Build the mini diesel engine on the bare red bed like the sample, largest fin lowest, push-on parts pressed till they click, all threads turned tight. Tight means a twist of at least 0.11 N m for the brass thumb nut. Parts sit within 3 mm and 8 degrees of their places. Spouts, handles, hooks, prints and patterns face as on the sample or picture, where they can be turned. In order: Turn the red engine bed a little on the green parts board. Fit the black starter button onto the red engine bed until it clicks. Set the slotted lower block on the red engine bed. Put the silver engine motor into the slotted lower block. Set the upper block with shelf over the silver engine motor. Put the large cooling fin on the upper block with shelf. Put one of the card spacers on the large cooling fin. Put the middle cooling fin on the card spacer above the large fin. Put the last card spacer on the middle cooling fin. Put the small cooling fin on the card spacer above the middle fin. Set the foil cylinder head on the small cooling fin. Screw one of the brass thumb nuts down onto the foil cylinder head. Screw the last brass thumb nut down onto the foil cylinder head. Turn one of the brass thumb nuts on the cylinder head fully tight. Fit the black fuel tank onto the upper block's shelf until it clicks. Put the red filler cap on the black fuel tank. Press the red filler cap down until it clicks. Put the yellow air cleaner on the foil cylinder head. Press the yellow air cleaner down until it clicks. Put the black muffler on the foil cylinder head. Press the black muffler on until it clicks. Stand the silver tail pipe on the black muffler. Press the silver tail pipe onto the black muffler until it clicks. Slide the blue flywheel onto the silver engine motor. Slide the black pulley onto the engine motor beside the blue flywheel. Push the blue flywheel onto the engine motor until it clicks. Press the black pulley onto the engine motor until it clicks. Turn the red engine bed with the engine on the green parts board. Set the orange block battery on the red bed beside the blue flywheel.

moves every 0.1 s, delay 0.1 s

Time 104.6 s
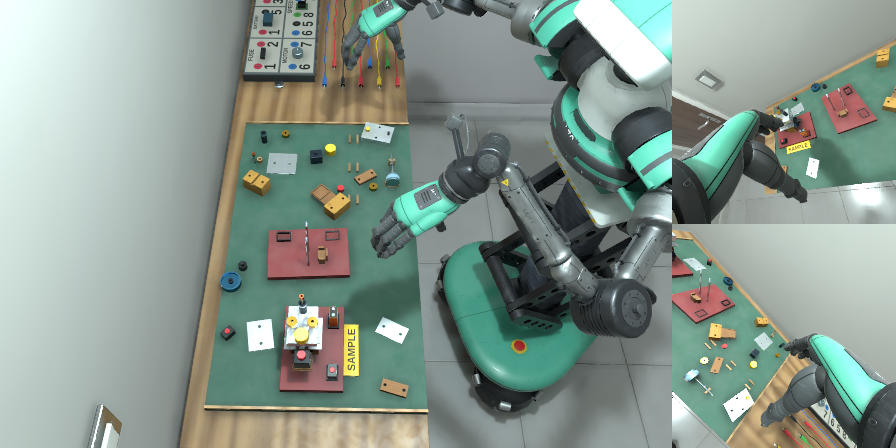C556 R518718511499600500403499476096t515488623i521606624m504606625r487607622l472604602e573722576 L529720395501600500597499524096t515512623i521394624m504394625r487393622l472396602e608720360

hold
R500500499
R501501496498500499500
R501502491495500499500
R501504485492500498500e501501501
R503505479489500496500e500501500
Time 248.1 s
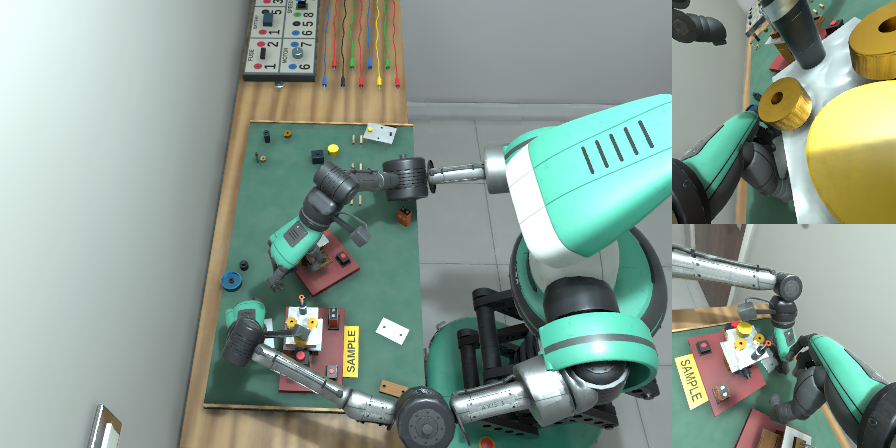C556 R478748391502600496416500445039t515510615i515584616m506543574r490540566l479539560e534757456 L457788378500600498513498401037t515489612i515417612m506456573r490460565l479461558e533752325

Lm500500497r500500497
Lm500500497r500500497l501500498
Lm500500497r500500497l500500498
L500502499t500490499i501510498m500500497r500500497l500500498
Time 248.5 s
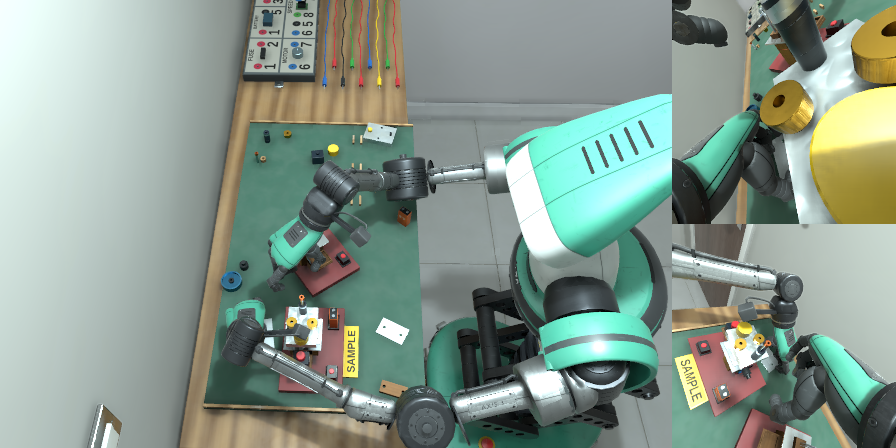C556 R478749391502600496416500445039t515510615i515584616m506543574r490540566l479539560e534757456 L457788378500600498513498401037t515489612i515418612m506456569r490460562l479461555e533752325

L500497499t500488498i501512497m500500497r500500497l500500498
L500490499m500500497l500499498
L500478500m500500497r500499497l500499498
L501466500i502512498m500500497l500499498
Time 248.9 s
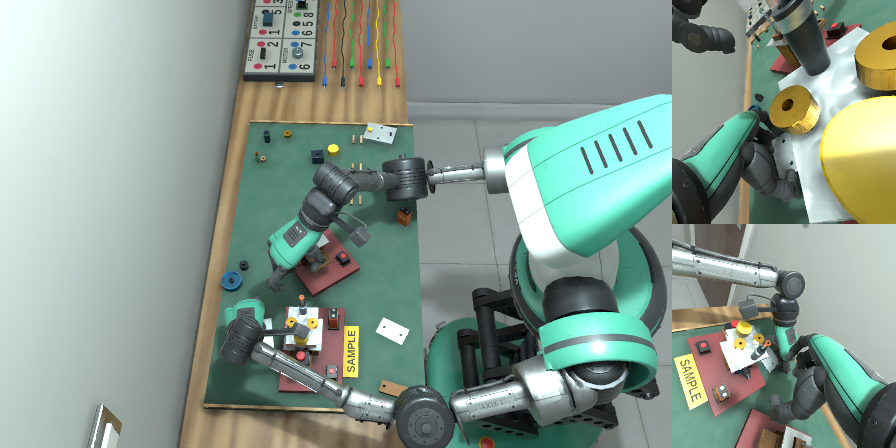C556 R477749391502600496416500445039t515510615i515584616m506543574r490540566l479539560e534757456 L457784378500600498513498401037t515489612i515418612m506456565r490460558l479460553e532750325

L503452501
L505442500m500499498r499499499l500499499
L509438500
L513441500e500472498
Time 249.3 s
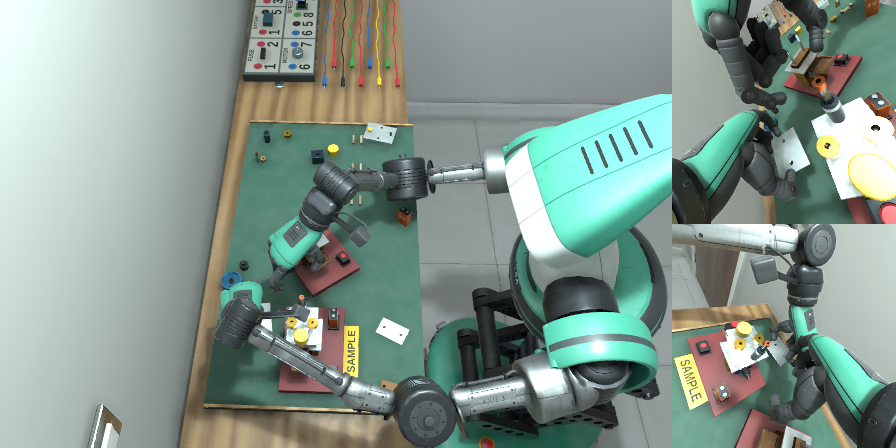C556 R477749391502600496416500445039t515510615i515584616m506543574r490540566l479539560e534757456 L458763378500600498514498401037t515489612i515418612m506455563r490459557l478459551e531740326

L518453500r500498499e502480491
L520468499
L517488499500500499500
Ri500501500 L510500500
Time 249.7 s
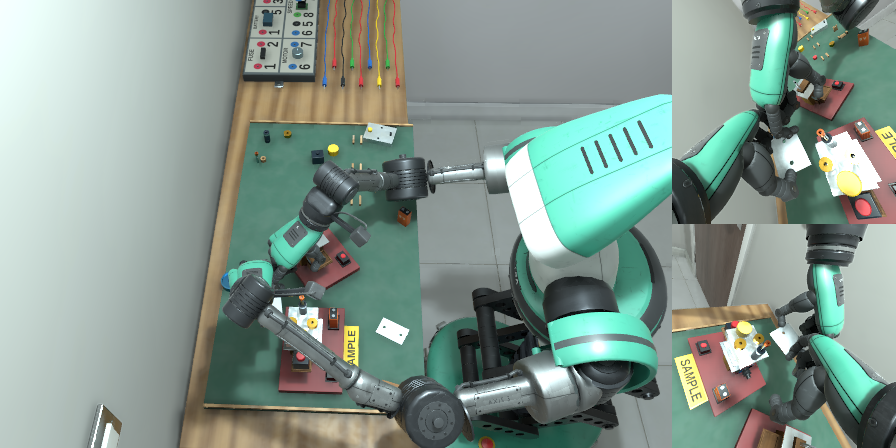C556 R478748391502600496417500445039t515510615i515583616m506543574r490540566l479539560e534757456 L465749378500600498514498401037t515489612i515418612m506455563r490457556l478458551e532735321

L506505501
hold
hold
hold
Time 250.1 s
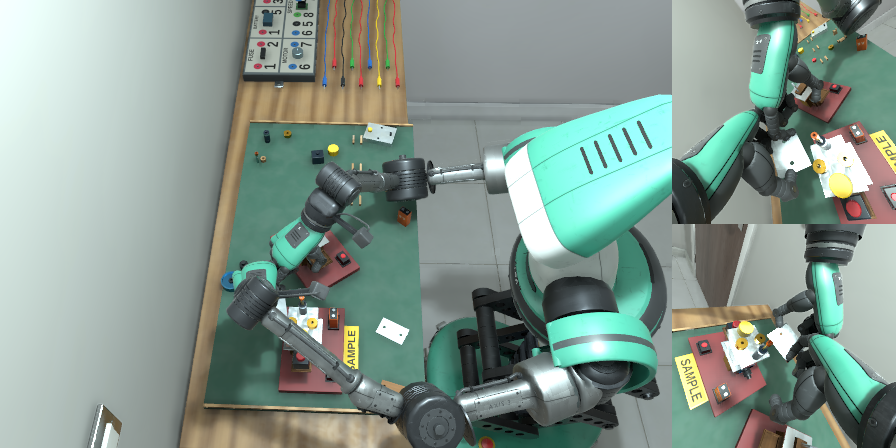C556 R478749391501600496417499445039t515510615i515584616m506543574r490540566l479539560e534758457 L466749378503600499515498401037t515489612i515418612m506455563r490457556l478458551e532736321

R498497501m500501501 L502501502
R499491501500501499500e501492496 L502494502e501502505
R500481501e505483493 L503484501499502503500e502497512
R500472500500500500500e507473492 L504476501e505488516
R500470500e508470491 L504474501e506482517
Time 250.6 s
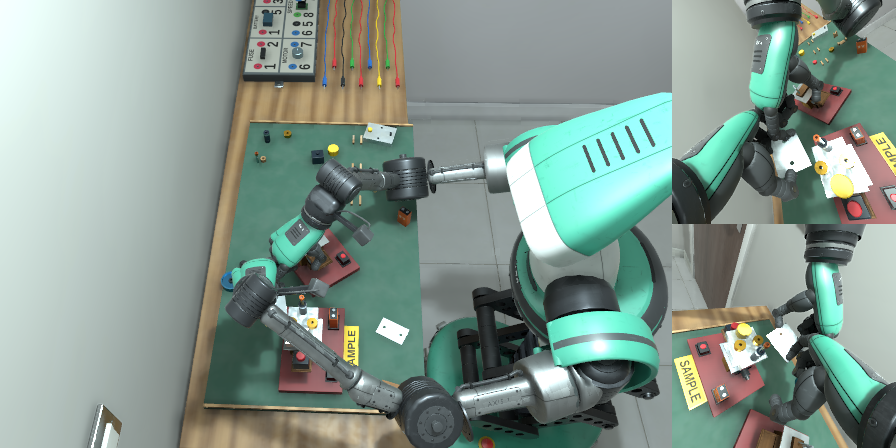C556 R478744391500600496417498445039t515510615i515584616m506544574r490540566l479539560e536752455 L466744378502600499515499401037t515489612i515418612m506455563r490457556l478458551e533733325

R499474500e508472491 L502478501e505481517
R497480500500501497500e508475492 L499484501e506483516
R495489500e508480494 L498493501e506487514
R496497501e505490495 L499502501499502501500e504498510
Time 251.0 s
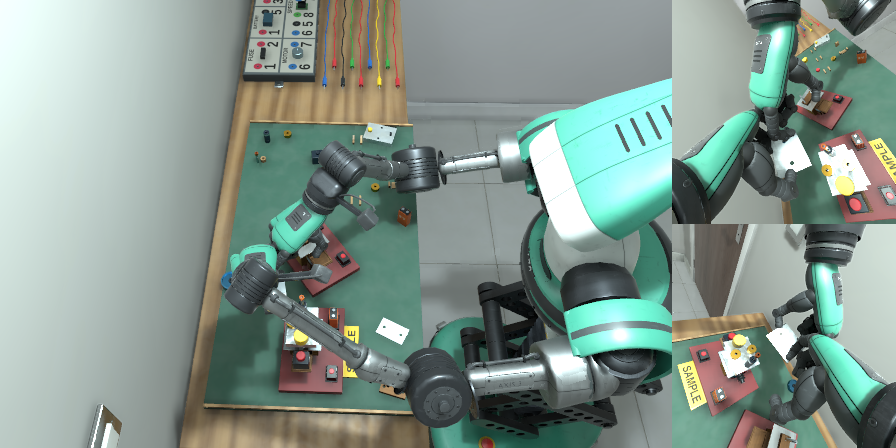C556 R478734391500600496417498445039t515510615i515584616m506544574r490540566l479539560e540743452 L467734378501600499515499401037t515489612i515418612m506455563r490457556l478458551e535725332

R497502501
hold
hold
R498497500
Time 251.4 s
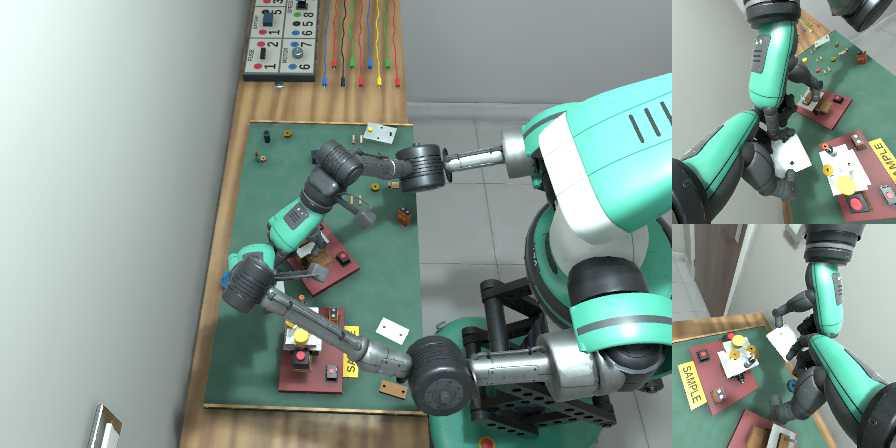C556 R478735391500600497417498445039t515510615i515584616m506544574r490540566l479539560e540743452 L466735378503600499515499401037t515489612i515418612m506455563r490457556l478458551e535725334

B499499500
B493493500
B484483500
B474473500
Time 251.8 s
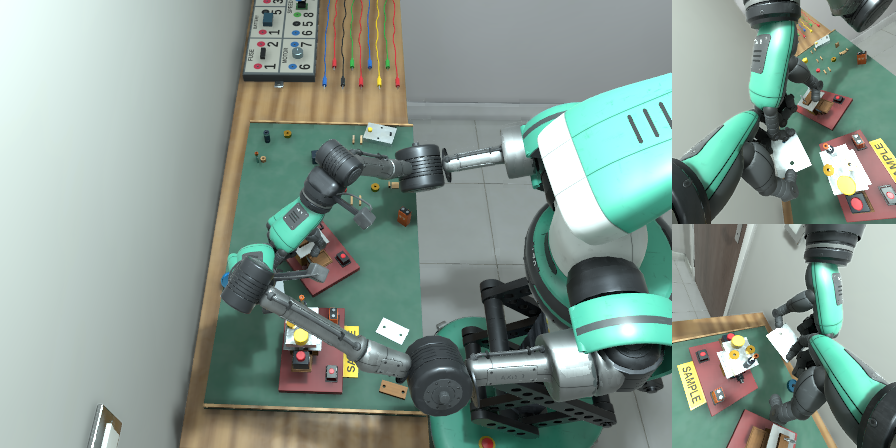C556 R479735391501600497417499445039t515510615i515584616m506544574r490540566l479539560e543743455 L467736378503600499515499401037t515489612i515418612m506455563r490457556l478458551e538725336

B469468500
Rm500499500 B469468500
B473472500
B481481500
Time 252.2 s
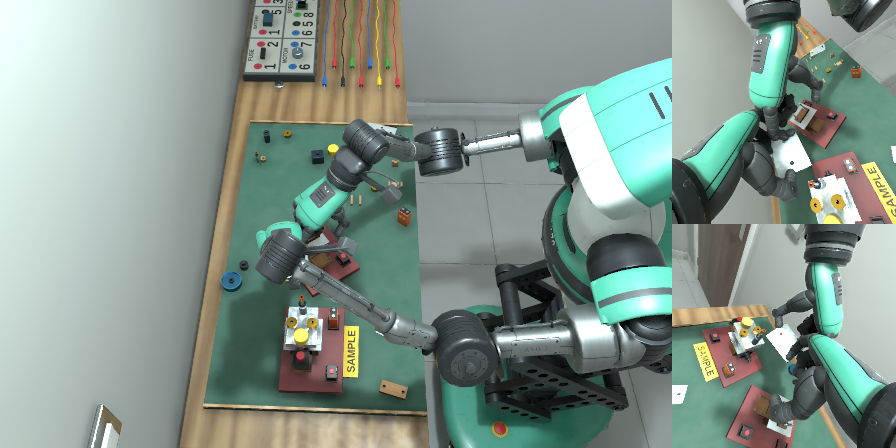C556 R493734405500600496417498445039t515510615i515584616m506543574r490540566l479539560e556743467 L481734392502600499514498401037t515489612i515418612m506455563r490457556l478458551e551725349

Rm500501500 B492492500
hold
hold
Rm500501501
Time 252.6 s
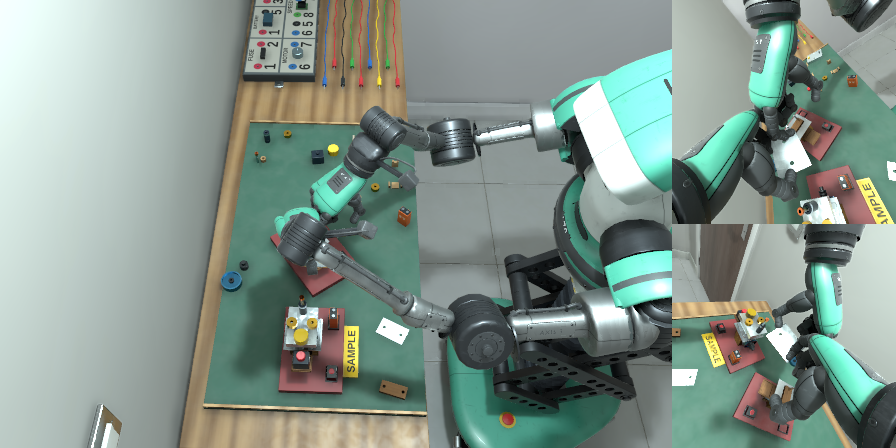C556 R495735408500600496417498445039t515510615i515584616m506543574r490540566l479539560e558743469 L484735395502600499514499401037t515489612i515418612m506455563r490457556l478458551e553725351

hold
hold
hold
hold
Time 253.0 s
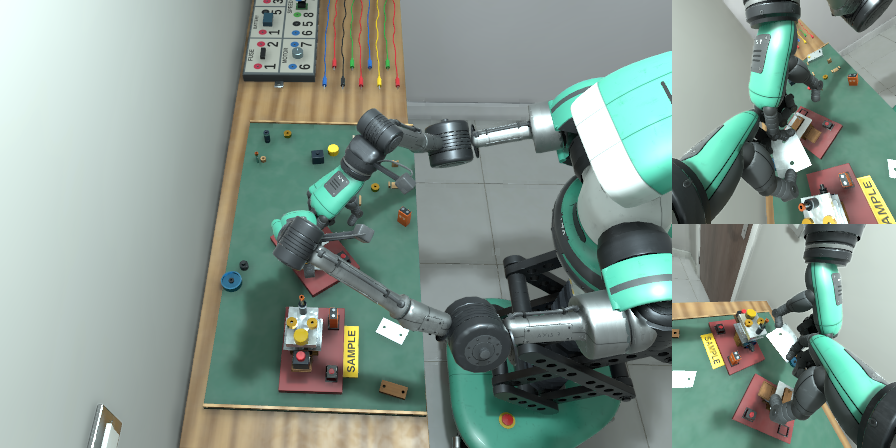C556 R496734408500600496417498445039t515510615i515584616m506544574r490540566l479539560e558743469 L484735395502600499514499401037t515489612i515418612m506455563r490457556l478458551e553725351

hold
R504501504500500498500e500499507 L500504506499497502500
R513504509500499498500e501501518 L501505512499492502500e501510493
R524510514500496498500e505506531 L500507516499483502500e503515489
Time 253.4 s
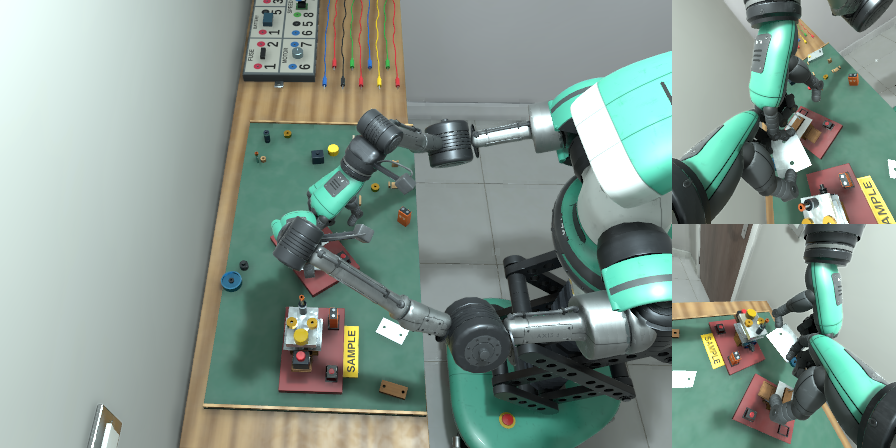C556 R496735409501600496417498445040t515510615i515584616m506544575r490540566l479539560e558743473 L484736396502600499518498402037t515489612i515418612m506455563r490457556l478458551e553727350

R534516518501492499500e509515535 L499506515500475501500
R542520522501489499500e515524535 L498506514501470500500
R547522525501486499500 L499506513501469500500
R549522527501485500500m500499500 L499504513501469500500
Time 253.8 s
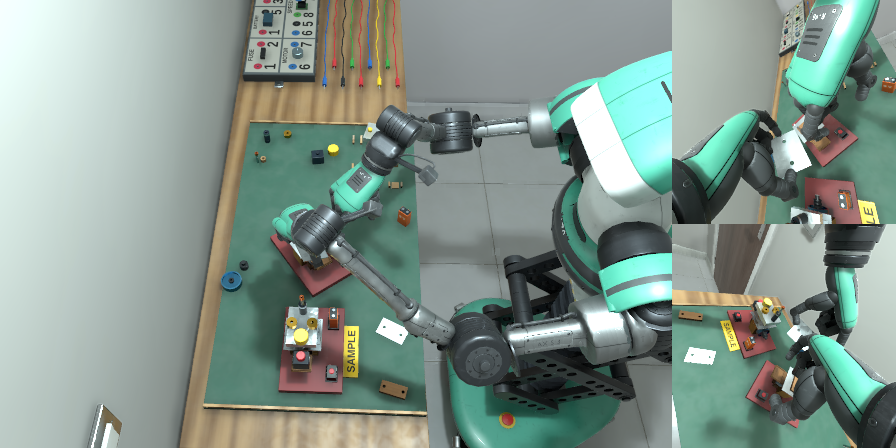C556 R510742416501600497423499436040t515510615i515584616m506544575r490540566l479539560e564752487 L483739402502600499551498414037t515489612i515418612m506455563r490457556l478458551e554734346

R550523527501485500500e527522539 L499505514501470500500
R550523527501486499500e530515543 L499505514501470500500
R549522527501486499500 L499505514501469500500
R545520524501488499500 L499504513501469500500
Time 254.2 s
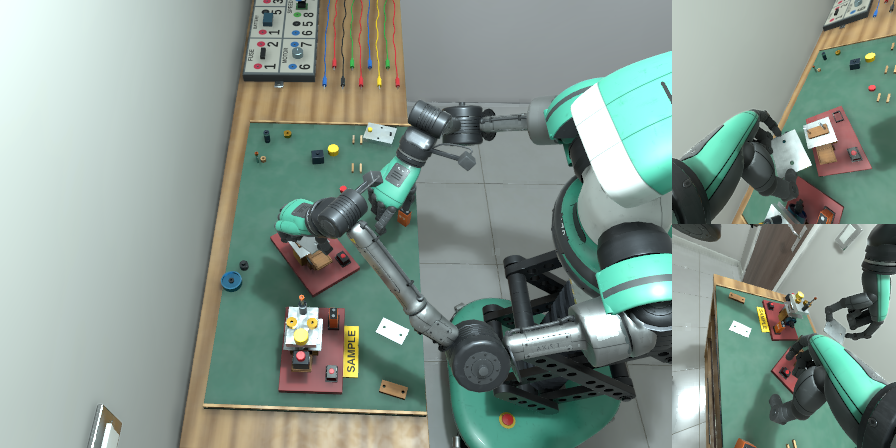C556 R530751427500600499438499422039t515510615i515584616m506543575r490540566l479539560e576760504 L483741408502600501582499443037t515489612i515418612m506455563r490457556l478458551e555737348

R538517520501490499500 L499505513501469500500e498494506
R528512515 L499505513501470500500e497491508
R519508510500497499500 L499505512501470500500e497491513
R510504505 L500507513501469500500e497489516
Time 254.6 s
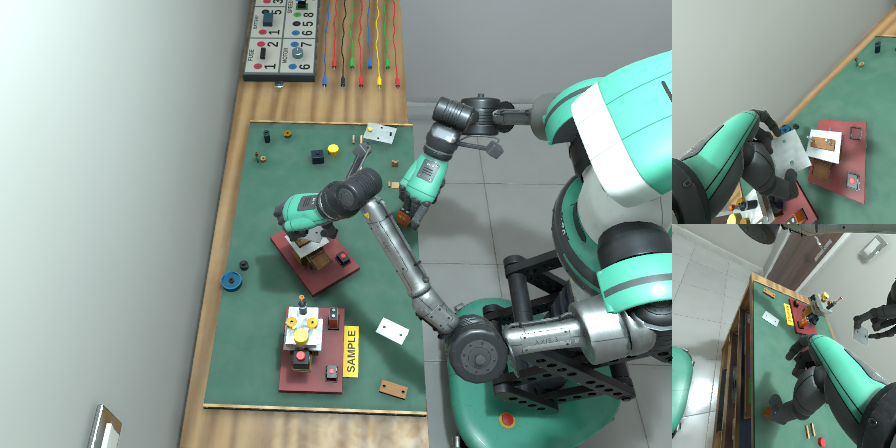C556 R544757435500600500447500415039t515510615i515584616m506543575r490540566l479539560e586764512 L482743413501600503599499483037t515489612i515418612m506455563r490457556l478458551e554735352

L499506513501469501500e497487520
L499507512501469501500e497490527
L499508513501470500500e499492532
L499511515501471500500e501491533
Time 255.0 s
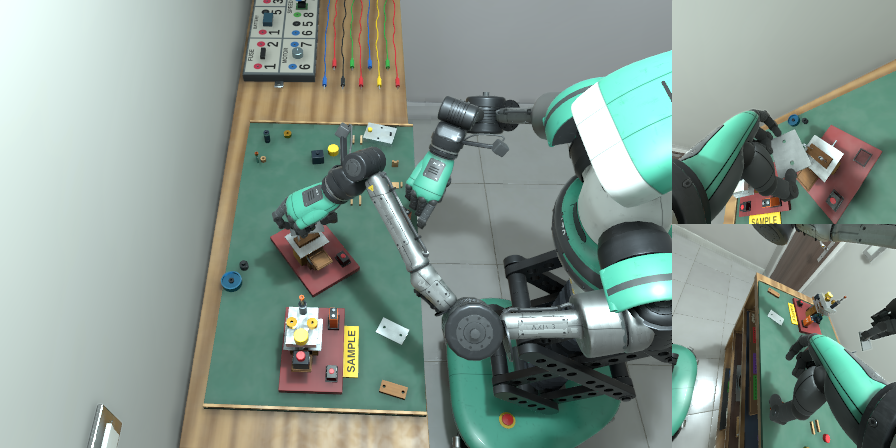C556 R546758436501600500448500415039t515510615i515584616m506543575r490540566l479539560e587764512 L482746418499600504596500527037t515489612i515418612m506455563r490457556l478458551e553731362

R500500500 L499513515501474500500e502487530
L499516511500483500500e502490518
L499516505e501495504
L500511501e500500498
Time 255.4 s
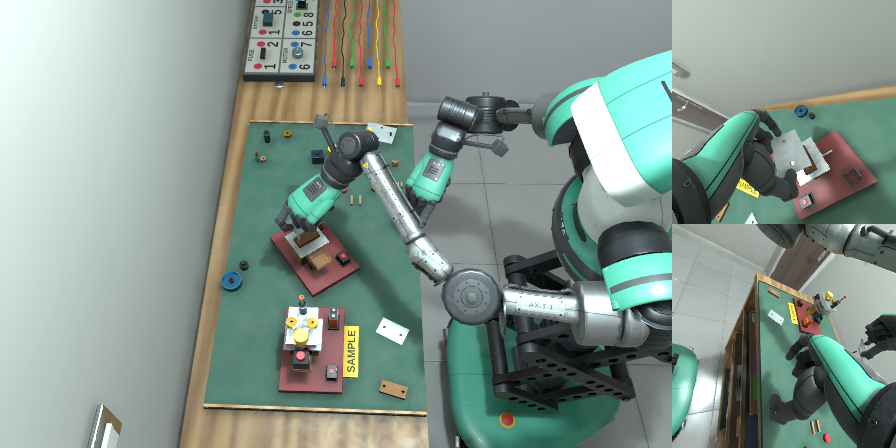C556 R546758436501600500447500415039t515510615i515584616m506543575r490540566l479539560e587765512 L481752423498600504584500555037t515489612i515418612m506455563r490457556l478458551e553727370

L500504500e500500498
hold
hold
hold
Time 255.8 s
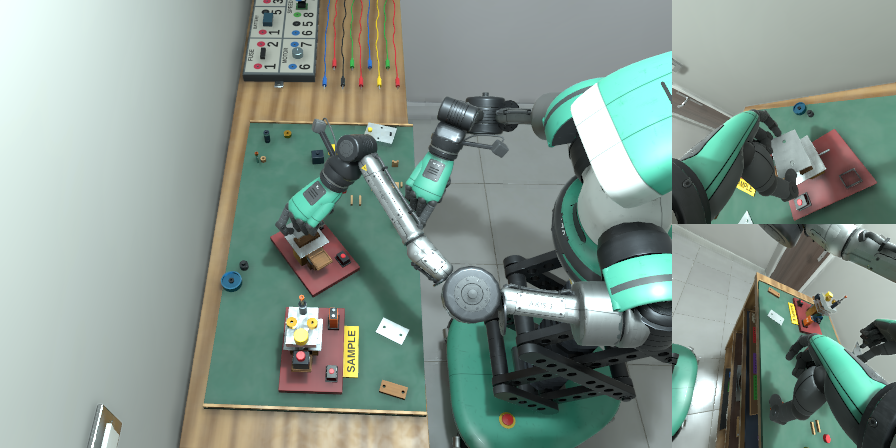C556 R545758436501600500447500415039t515510615i515584616m506543575r490540566l479539560e587764512 L481754424498600504584500555037t515489612i515418612m506455563r490457556l478458551e553727369

hold
hold
L501499500501499501500
L501499500503498501500
L501501499504498501500
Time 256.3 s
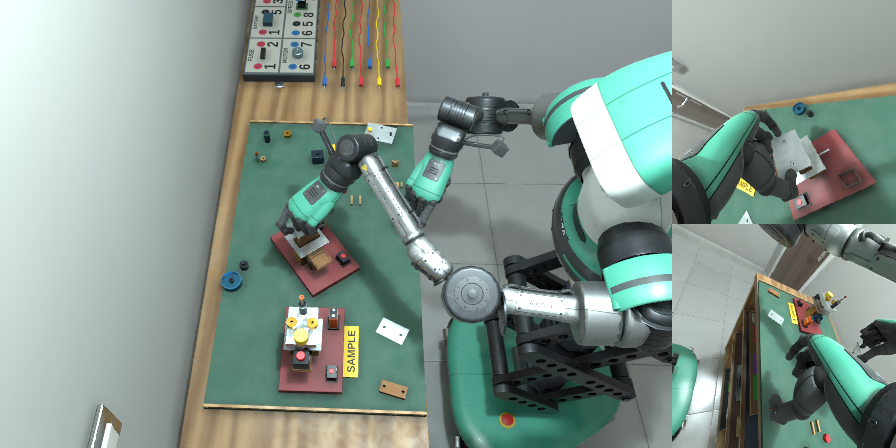C556 R545758436501600500447500415039t515510615i515584616m506543575r490540566l479539560e587764512 L481754424497600505583500555037t515489612i515418612m506455563r490457556l478458551e553728369

L500503499
L500504500
L500504501
L501505501
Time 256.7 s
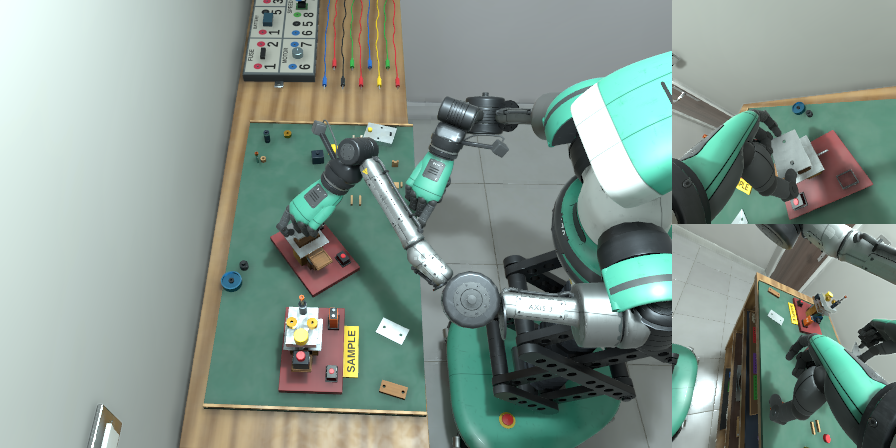C556 R545758436501600500447500415039t515510615i515584616m506543575r490540566l479539560e587765512 L481755424496600508582499557037t515489612i515418612m506455563r490457556l478458551e553729368

L501505500
L500506499
L499506500
L500505500
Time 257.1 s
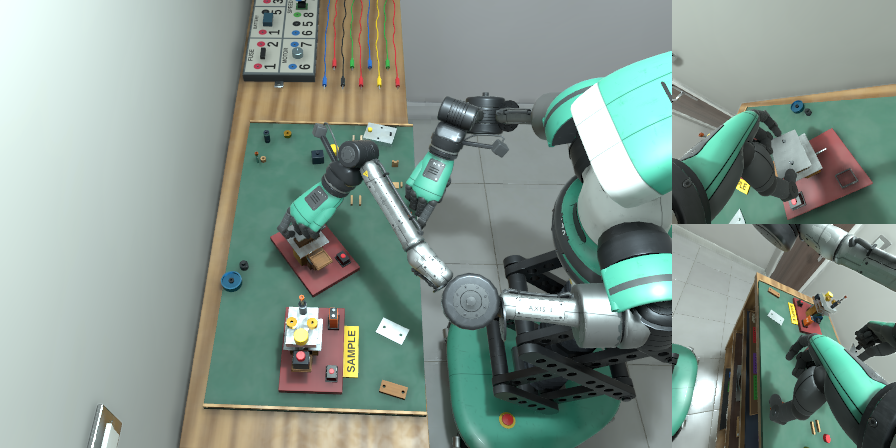C556 R545758436501600500447500415039t515510615i515584616m506543575r490540566l479539560e587765512 L481758424496600508583499556037t514489612i515418612m506455563r490457556l478458551e553730368

L501504500
L500504500
hold
hold
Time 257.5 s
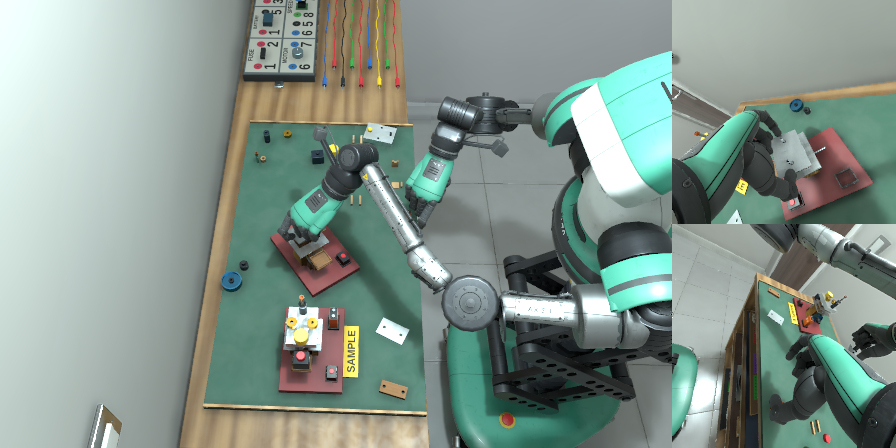C556 R545758436501600500447500415039t515510615i515584616m506543575r490540566l479539560e587764512 L481760424496600507583499556037t514489612i515418612m506455563r490457556l478458551e553731367

hold
L501506500
L500511500
L500513500
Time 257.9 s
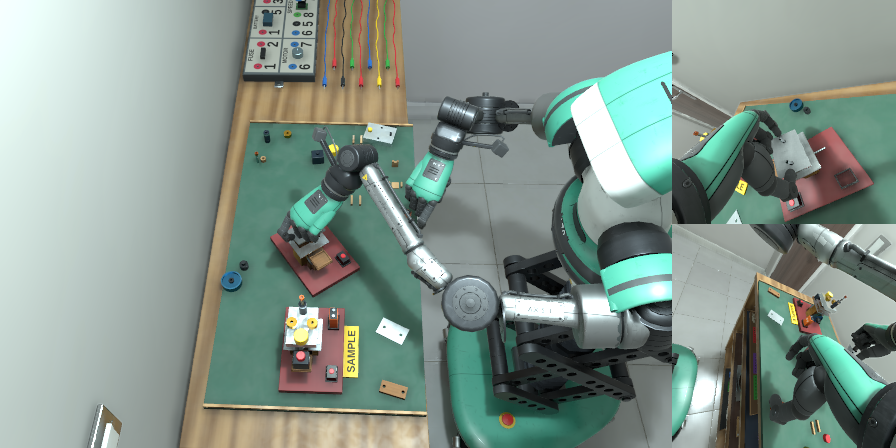C556 R545758436501600500447500415039t515510615i515584616m506543575r490540566l479539560e587764512 L481761424496600507583499556037t514489612i515418612m506455563r490457556l478458551e554733367

L500510500
hold
hold
L500500500
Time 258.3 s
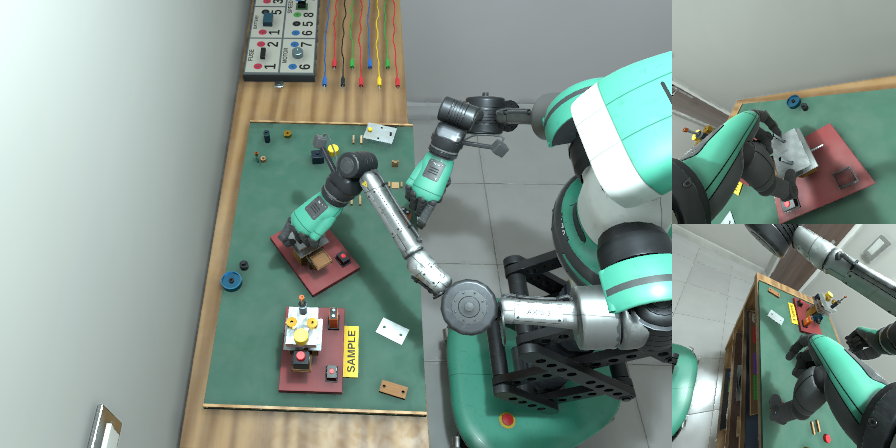C556 R545758436501600500447500415039t515510615i515584616m506543575r490540566l479539560e587764512 L481765424496600508583499556037t514489612i515418612m506455563r490457556l478458551e554734367

hold
hold
hold
Lt501494499i501506499
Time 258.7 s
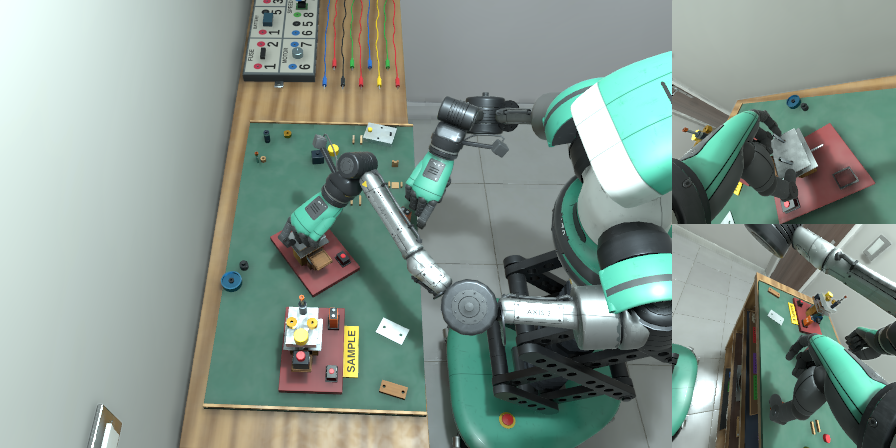C556 R545758436501600500447500415039t515510615i515584616m506543575r490540566l479539560e587764512 L481765424496600508583499556037t514489612i515418612m506455563r490457556l478458551e554734367

L500499500t500501500i500501500
Lt500501502i500499502
Lt500502503i500498503
Lt500502504i500496505m500500502r500501501l500501501
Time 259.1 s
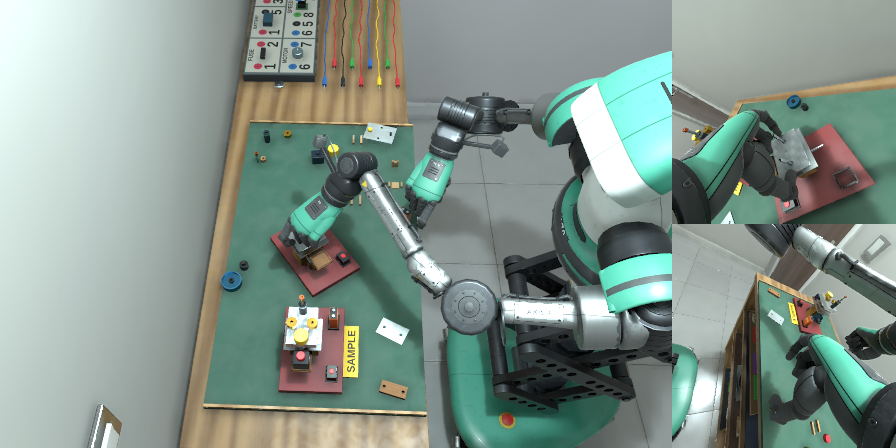C556 R545758436501600500447500415039t515510615i515584616m506543575r490540566l479539560e587764512 L481765424496600508583499556039t514490614i515417614m506455563r490457556l478458551e554734367

Li500498504m500501506r500501502l500501504
Lr500502506l500501503
Lm500500506r500501504l501501506
L501498500m500500506l501501504
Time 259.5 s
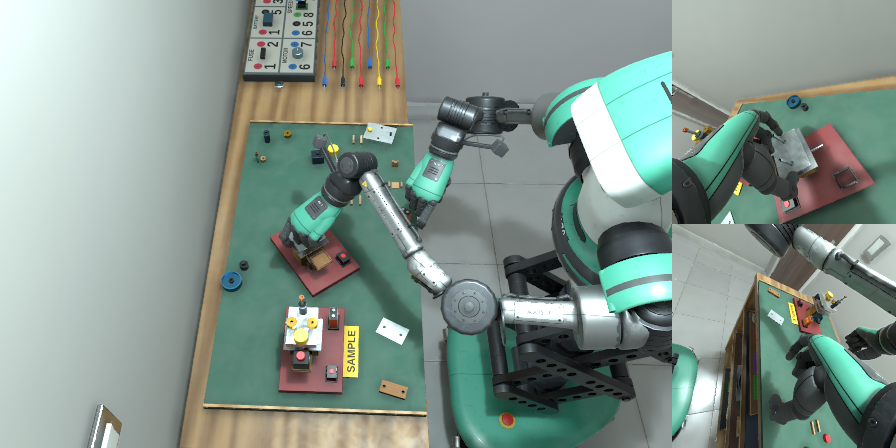C556 R545758436501600500447500415039t515510615i515584616m506543575r490540566l479539560e587764512 L481765424496600507583499556041t514491616i515415618m506456569r490459561l478460555e554734367

L501496500r500500502l501501503
L500493500
L500492500r500500502l500500501
L500493500m500500501r500500502l500500501
